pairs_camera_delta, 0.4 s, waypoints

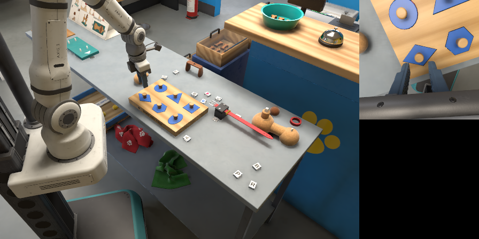R -154 -158 1150, 6 68 73, 51 61 -61, 30. Base. Camera 814, 0 -71 -70

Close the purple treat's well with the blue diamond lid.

position x=+0 y=-43 z=-43 rotation rx=-0.1 ry=+0.0 rz=+0.1 grip=+51 | base forward=+0 left=+0 turn_left=+0.0
